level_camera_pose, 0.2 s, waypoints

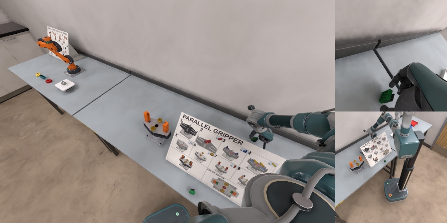R 530 683 371, -1 100 0, 100 1 -9, 25, tips 15 19 124, 15 74 125, 6 44 74, -10 40 66, -21 39 59. Base. Camera 1518, 0 76 65, 100 0 0
R633671343499600500600501491025t500500500i500500500m500500500r500500500l500500500 B500500500

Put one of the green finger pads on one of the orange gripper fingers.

R633671343499600500600501491023t500502500i499497500
